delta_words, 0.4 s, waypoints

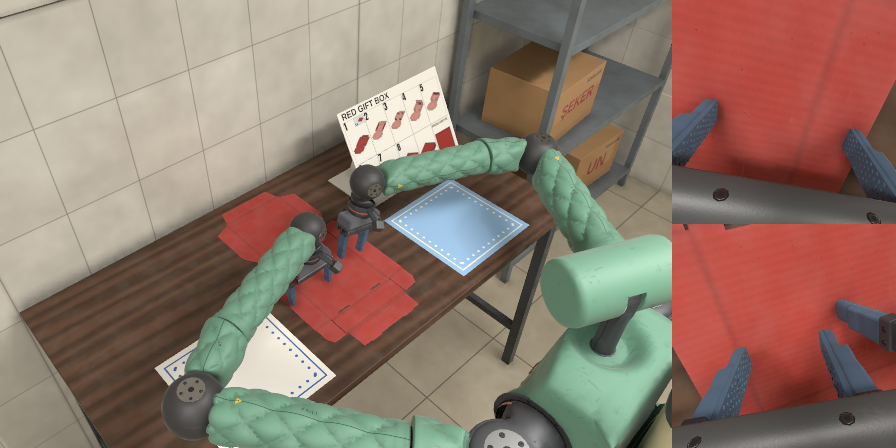R 34 1154 1157, -19 97 -17, -72 -25 -65, 60. L -71 1199 1061, 0 100 0, -74 0 -67, 110. Base. Camera 1214, 0 68 74, 100 0 0

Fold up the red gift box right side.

R right 34 down 2 away 30 tipnear 2 tipleft 2 L right 1 down 7 tipright 1 open 1
